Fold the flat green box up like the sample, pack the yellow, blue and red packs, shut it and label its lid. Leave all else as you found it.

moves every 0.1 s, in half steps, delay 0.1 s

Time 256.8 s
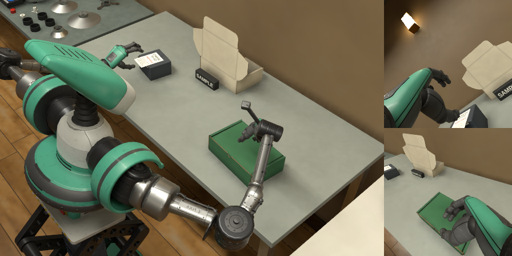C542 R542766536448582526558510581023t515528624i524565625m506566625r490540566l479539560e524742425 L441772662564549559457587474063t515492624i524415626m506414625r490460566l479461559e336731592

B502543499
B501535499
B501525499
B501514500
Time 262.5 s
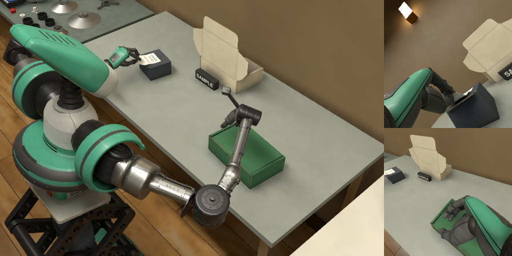C542 R533766549448581527558510581023t515528624i524565625m506566625r490540566l479539560e514742439 L442788682564549559457587474000t515461623i524451625m506449624r490460561l479460555e340738616

L484472492t502492498i498505498m500503499l500500498
L482470490r500499497l500500498
L481470489m500503498l500499498
L481468489t502491497m500504498
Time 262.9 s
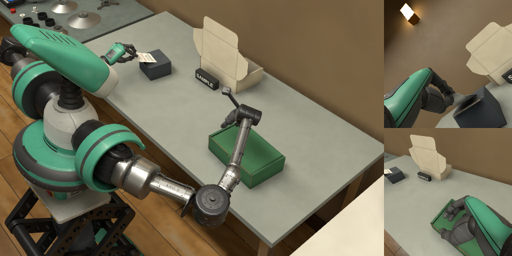C542 R533766549448581527558510581023t515528624i524565625m506566625r490540566l479539560e514742439 L439782680564549559457587474000t514462624i523452625m506449624r490459558l479459552e334735613

L481466489
L482466487i499503499r499499499
L480466486
L477472486
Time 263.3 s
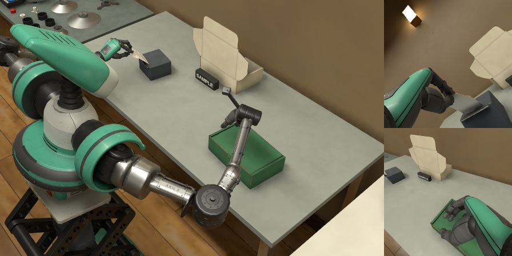C542 R533766549448581527558511581023t515528624i524565625m506566625r490540566l479539560e514742439 L435775677564549559457587474000t514462624i523452625m507449624r490459556l479459551e328732608

L474480484e474494475
L478482474m499504497r500498499e472496471
L487480463
L506482453500498500500
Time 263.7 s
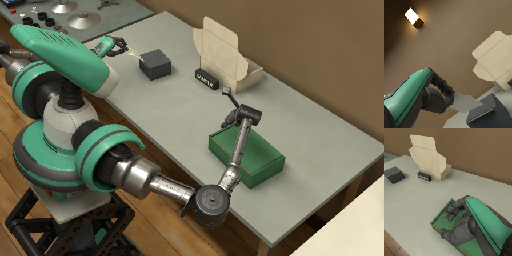C542 R533766549448581527558511581023t515528624i524565625m506566625r490540566l479539560e514743439 L430771672564549559457586474000t515462624i523451625m506449624r490457556l478459551e322730602

L526488446
L546494442500496500500
L558498439500496500500
L564500439500496500500
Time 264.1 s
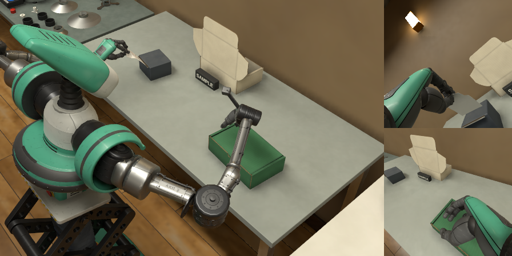C542 R533766549448581527558510581023t515528624i524565625m506566625r490540566l479539560e514743439 L437768660563549560458587473000t514461624i523451625m506449623r490457556l478459551e324730604

L564500439500496500500
L564500439500496500500
L564498439500496500500
L564498439500496500500
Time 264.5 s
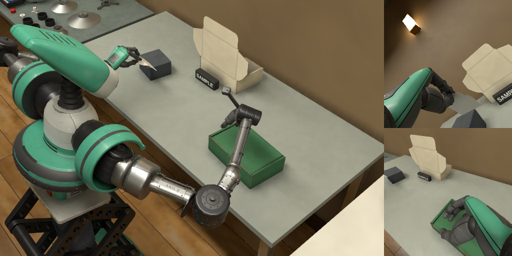C542 R533766549448581527558510581023t515528624i524565625m506566625r490540566l479539560e514743439 L451768647561549562459587472000t514461624i523451625m506449623r490457556l478459551e334735613

L562498437500496500500
L562498437e580526538
L565498437500496500500e589526537
L565498437502496501500e595526532
